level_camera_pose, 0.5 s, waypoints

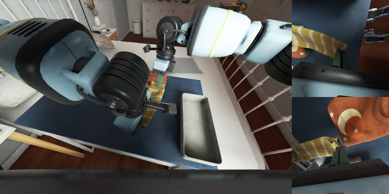R 62 314 327, -7 98 -16, 41 17 89, 3. L -24 313 146, 5 99 15, -40 16 -90, 4. Base. Head 0 52. Camera 1232, 0 78 62, 100 0 0
R515578332493598484541517589003 L494578287505599515460516410004 B500500500 E500500

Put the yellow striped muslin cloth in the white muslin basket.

R515579332493598484541517589005 L494578286505599515460516410006 B500497494
